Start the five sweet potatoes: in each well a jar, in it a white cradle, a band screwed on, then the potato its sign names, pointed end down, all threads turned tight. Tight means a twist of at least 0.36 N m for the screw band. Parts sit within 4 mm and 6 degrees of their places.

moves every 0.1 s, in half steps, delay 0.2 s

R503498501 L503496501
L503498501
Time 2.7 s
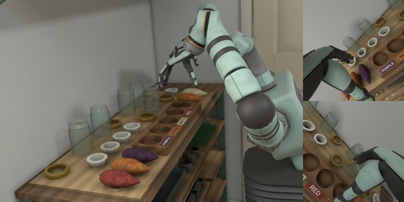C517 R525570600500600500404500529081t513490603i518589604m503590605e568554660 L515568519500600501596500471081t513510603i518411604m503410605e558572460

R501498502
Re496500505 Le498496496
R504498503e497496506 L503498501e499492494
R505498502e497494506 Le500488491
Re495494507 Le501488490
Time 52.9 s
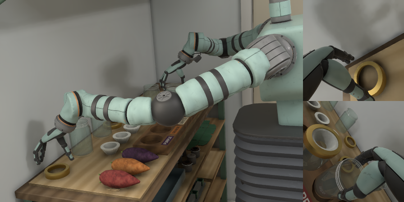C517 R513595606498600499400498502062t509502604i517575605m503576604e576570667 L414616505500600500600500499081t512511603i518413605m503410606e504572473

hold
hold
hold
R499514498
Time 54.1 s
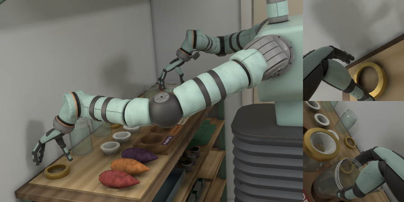C517 R512592606500600499400500501061t511502604i518576605m503576605e574567668 L414616505500600500600500499081t512511603i518413605m503410606e504572472

Rt501523498
hold
hold
hold
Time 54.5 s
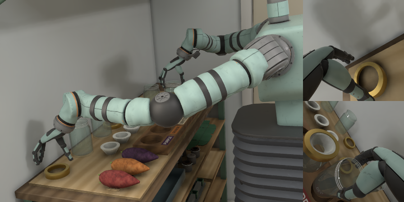C517 R512592606500600499400500501061t511503604i518576605m503576605e574566668 L414616505500600500600500499081t512511603i518413605m503410606e504572472

R502496499
hold
hold
Rt500522499
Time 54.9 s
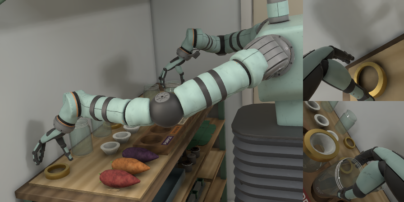C517 R512592606500600499400500501061t511503604i518576605m503576605e574566668 L414616505500600500600500499081t512511603i518413605m503410606e504572472

hold
hold
hold
hold
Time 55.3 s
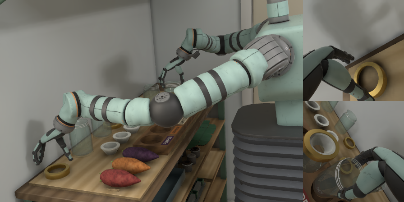C517 R512592606500600499400500501061t510503604i518576605m503576605e574566668 L414616505500600500600500499081t512511603i518413605m503410606e504572472

hold
hold
Rt503523499i499485500
hold
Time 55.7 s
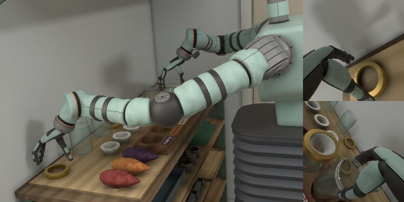C517 R512592606500600499400500501061t510503604i518576605m503576605e574566668 L414616505500600500600500499081t512511603i518413605m503410606e504572472

hold
hold
hold
hold
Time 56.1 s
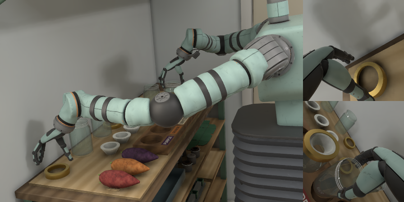C517 R512592606500600499400500501061t511503605i518576606m503576605e574566668 L414616505500600500600500499081t512511603i518413605m503410606e504572472

R507496501504500498500
R511498503507500496500
R508500502507500496500
R505504502
